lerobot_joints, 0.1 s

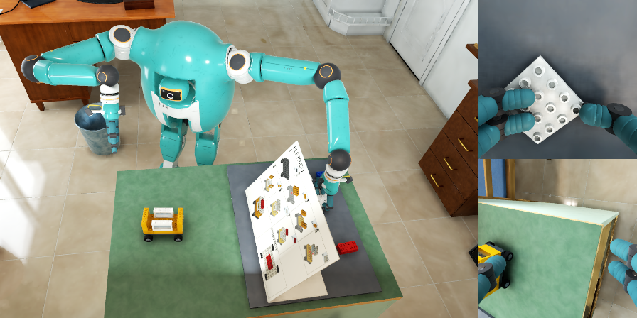R joints 81 62 -50 136 -110 92 57, 417 -125 1020, 45 13 -88, -75 -48 -45, 99, tips 0 -59 146, 12 58 147, -12 58 147. L joints 65 105 -85 81 -67 62 7, 343 642 872, -1 0 -100, 93 36 -1, 37, tips 0 27 130, 12 -26 131, -12 -27 131. Torso joints 469. Base. Camera 1182 430 1964, -65 -9 -75, -22 97 8
{"right_j1.pos": 80.7, "right_j2.pos": 62.4, "right_j3.pos": -50.2, "right_j4.pos": 136.0, "right_j5.pos": -109.5, "right_j6.pos": 92.4, "right_j7.pos": 57.3, "right_grip.pos": 79, "right_thumb_x.pos": 0.0, "right_thumb_y.pos": -58.7, "right_thumb_z.pos": 145.7, "right_index_x.pos": 11.5, "right_index_y.pos": 57.6, "right_index_z.pos": 146.7, "right_middle_x.pos": -11.5, "right_middle_y.pos": 57.6, "right_middle_z.pos": 146.7, "left_j1.pos": 64.9, "left_j2.pos": 104.5, "left_j3.pos": -85.5, "left_j4.pos": 80.6, "left_j5.pos": -66.8, "left_j6.pos": 61.7, "left_j7.pos": 6.9, "left_grip.pos": 29, "left_thumb_x.pos": 0.0, "left_thumb_y.pos": 27.5, "left_thumb_z.pos": 129.5, "left_index_x.pos": 11.5, "left_index_y.pos": -26.5, "left_index_z.pos": 130.7, "left_middle_x.pos": -11.5, "left_middle_y.pos": -26.7, "left_middle_z.pos": 130.6, "t1.pos": 468.5, "forward.pos": 0.0, "left.pos": 0.0, "turn_left.pos": 0.0}

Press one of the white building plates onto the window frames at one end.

{"right_j1.pos": 80.7, "right_j2.pos": 62.4, "right_j3.pos": -50.2, "right_j4.pos": 136.0, "right_j5.pos": -109.5, "right_j6.pos": 92.4, "right_j7.pos": 57.3, "right_grip.pos": 79, "right_thumb_x.pos": 0.0, "right_thumb_y.pos": -59.0, "right_thumb_z.pos": 145.6, "right_index_x.pos": 11.5, "right_index_y.pos": 57.9, "right_index_z.pos": 146.6, "right_middle_x.pos": -11.5, "right_middle_y.pos": 57.9, "right_middle_z.pos": 146.6, "left_j1.pos": 64.9, "left_j2.pos": 104.7, "left_j3.pos": -85.4, "left_j4.pos": 80.8, "left_j5.pos": -66.8, "left_j6.pos": 61.8, "left_j7.pos": 6.9, "left_grip.pos": 17, "left_thumb_x.pos": 0.0, "left_thumb_y.pos": 25.5, "left_thumb_z.pos": 128.4, "left_index_x.pos": 11.5, "left_index_y.pos": -23.5, "left_index_z.pos": 129.7, "left_middle_x.pos": -11.5, "left_middle_y.pos": -23.7, "left_middle_z.pos": 129.6, "t1.pos": 468.5, "forward.pos": 0.0, "left.pos": 0.0, "turn_left.pos": 0.0}
